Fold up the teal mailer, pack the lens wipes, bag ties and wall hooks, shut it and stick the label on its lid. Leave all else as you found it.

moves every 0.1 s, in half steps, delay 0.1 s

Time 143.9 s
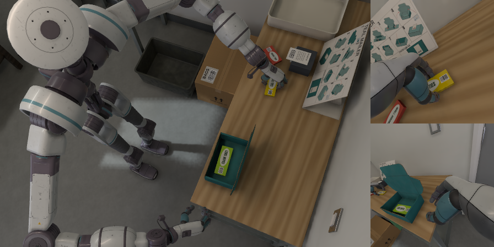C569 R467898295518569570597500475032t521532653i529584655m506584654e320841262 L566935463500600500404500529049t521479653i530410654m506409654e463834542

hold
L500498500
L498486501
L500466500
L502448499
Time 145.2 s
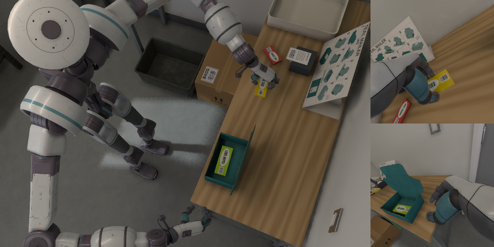C569 R467898295518569570597500475032t521532653i529584655m506584654e320841262 L546912450501600500405501531049t521479653i530410654m506409654e458824551

L412486441500504503500
L412490441
L417488437500502500500
L423490430500502500500
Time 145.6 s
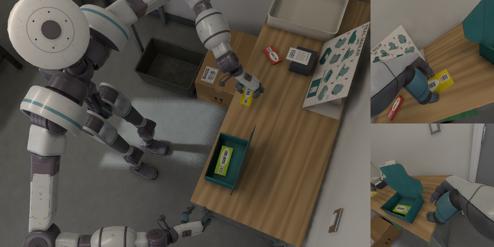C569 R468898295518569570597500475032t521532653i529584655m506584654e320841262 L527909437501600500406501533049t521479653i530410654m506409654e458827550

L434492424501504502500e522526466
L443494415e530532453
L452498408e533542441
L459502404e535550430
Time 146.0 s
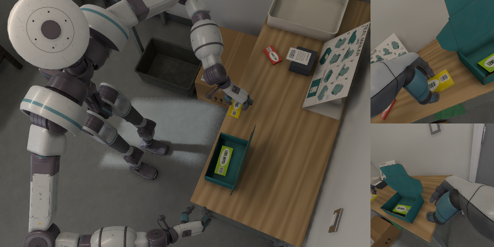C569 R468898295518569570597500475032t521532653i529584655m506584654e320841262 L514907419500600500406500534049t521479653i530410654m506409654e464835541

L464500400e535550420
L467500398e533548414
L469500397e532546409
L466504396500502500500e528546407
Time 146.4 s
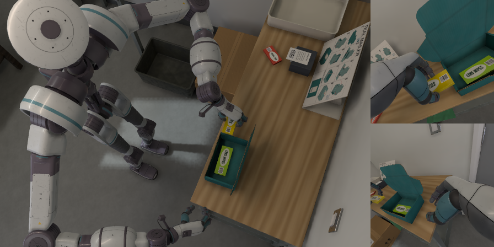C569 R468898295518569570597500475032t521532653i529584655m506584654e320841262 L507907397500600500406500534049t521479653i530410654m506409654e471845522

L466504396e526544404
L467500398t502483497e522538402
L468502399e517534401
L470504405e512530405
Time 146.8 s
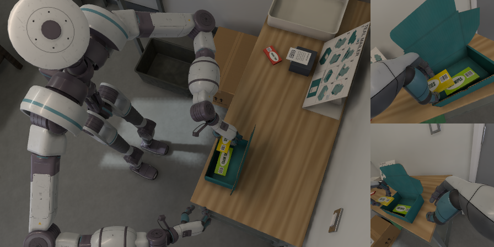C569 R468898295518569570597500475032t521532653i529584655m506584654e320841262 L499908374500600500406499535049t522479653i530410654m506409654e476854500

L479518421e505526419
L489536438e498526440
L506550461e493524463
L515564479e489522481
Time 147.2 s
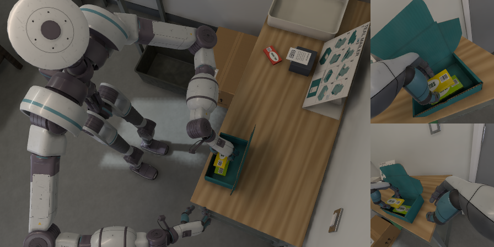C569 R467898295518569570597500475032t521532653i529584655m506584654e320841262 L497915360499600501406499535049t522479653i530410654m506409654e476860486

L517566493e487520492
L515558494e488518497
L509550498e487516499
L503542500e488514501
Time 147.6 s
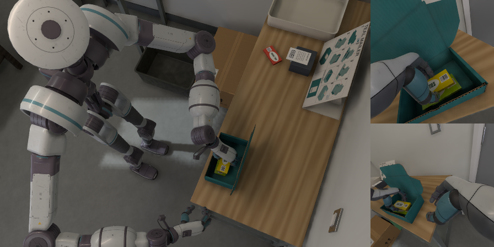C569 R468898295518569570597500475032t521532653i529584655m506584654e320841262 L500928358499600501406499535049t522479653i530410654m506409654e474864484

L503522500
L501508502
hold
hold
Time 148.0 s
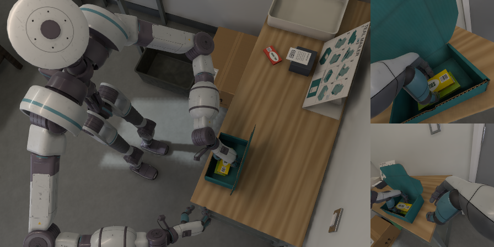C569 R467898295518569570597500475032t521532653i529584655m506584654e320841262 L500930358500600500406500535049t522479653i530410654m506410654e473864484

L500500500
hold
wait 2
Lt501485498i499509498
L501502502t500494500i500504500m500502500
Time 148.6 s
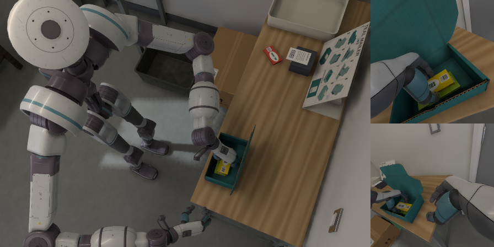C569 R467898295518569570597500475032t521532653i529584655m506584654e320841262 L500930358500600500406500535050t522479653i530409654m506409654e473865484

Lt500501500i501500500m500499500
L501504502i500499500
Li500499500m500499500
Lt500501500i500499500m500499500
Lt500502500i500498500m500497500
Lt500506500i500492500m500492500
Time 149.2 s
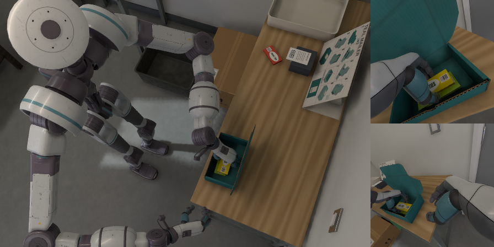C569 R467898295518569570597500475032t521532653i529584655m506584654e320841262 L500931358499600500406499535054t522481653i530407655m506407655e473865484

Lt499510500i500489500m500489500
Lt499513500i500489500m500490500
Lt499507500i500494500
Lt500502500
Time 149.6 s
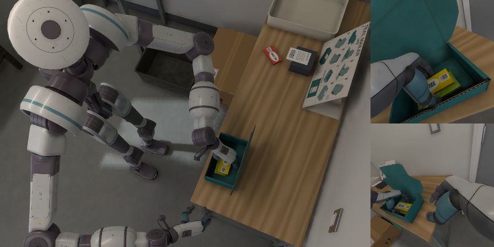C569 R468898295518569570597500475032t521532653i529584655m506584654e320841262 L500931358500600500406499535077t521493653i530395655m506396655e473865484

Lt500497500
L500498500
Lt500497500m500499500
hold
hold
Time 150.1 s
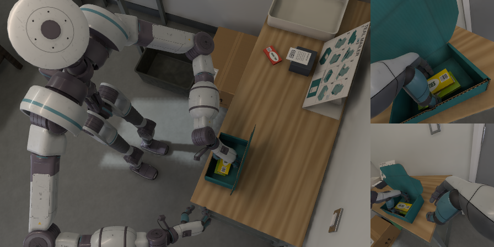C569 R467898295518569570597500475032t521532653i529584655m506584654e320841262 L500931358500600500406500535074t522489653i530395655m506395654e473865484

L500498500
L500496500
L500468500
L497430500
L488410507e522468509
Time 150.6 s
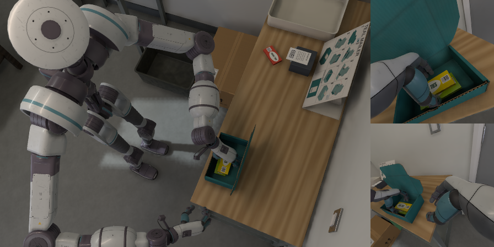C569 R468898295518569570597500475032t521532653i529584655m506584654e320841262 L500923358500600500406500535074t522489653i530395655m506395654e474863485

L477412517e519466516
L487432547501498502500e511472542
L505454581501494502500e502472573
L522480611501490502500e491470599
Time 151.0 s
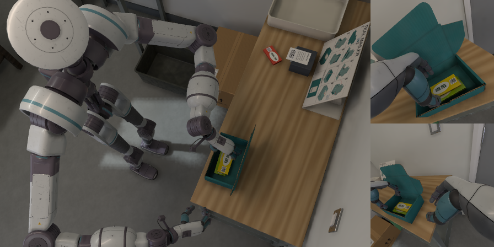C569 R467898295518569570597500475032t521532653i529584655m506584654e320842262 L498908368500600500406500533074t522489653i530395655m506395654e476856494

L535488626500490500500e484464613
L540494632501490502500e476460619
L539498630501488502500e471458616
L540492629500488500500e466450612
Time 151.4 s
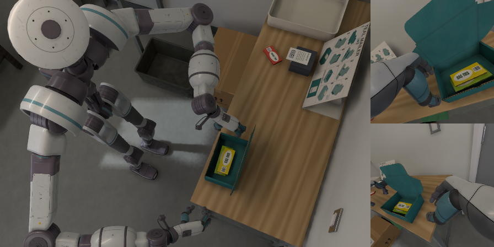C569 R468898295518569570597500475032t521532653i529584655m506584654e320841262 L506906396500600500403500525074t522489653i530395655m506395654e471847520

L539498630501488502500e461446608
L543498630501488502500e459442600
L546498627501486502500e459442590
L554504624500484500500e460448577
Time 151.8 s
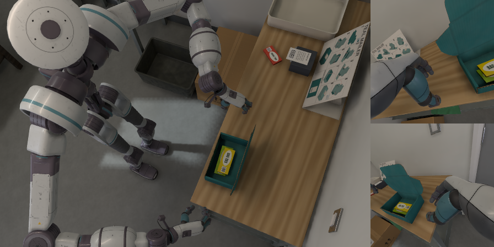C569 R467898295518569570597500475032t521532653i529584655m506584654e320841262 L515905425499600500401500516074t521489653i530395655m506395654e462835542

L562506618500480500500e463452564
L568510616500478500500e468456551
L574512614502476499500
L576514613502476499500
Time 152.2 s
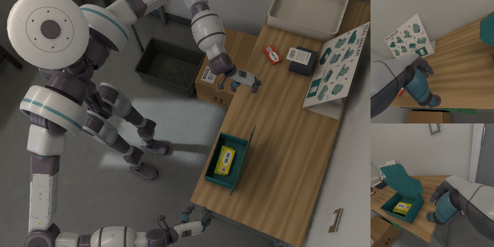C569 R467898295518569570597500475032t521532653i529584655m506584654e320841262 L530908450500600500400500500074t521489653i530395655m506395654e455826553

L576514610500476500500
L576514613500474500500
L575514612502474499500e491480514
L575514612502474499500
